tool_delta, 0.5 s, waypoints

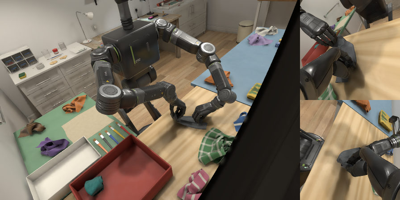R 19 738 717, -27 95 -15, 83 31 46, 1, tips 17 41 123, 21 58 126, 4 56 125, -13 51 122, -27 52 109. L 169 806 727, -17 99 1, 98 17 -9, 4, tips 16 -42 120, 21 -60 123, 4 -63 124, -13 -62 122, -27 -64 109. Base. Camera 1619, -11 64 76, 99 17 0

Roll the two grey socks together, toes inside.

R500500500500500500499t500514494i499488496m500495498r500500500l500500500 L501501502503501499496t501493499i499507500m500507500r500506499l500506500 B500500500
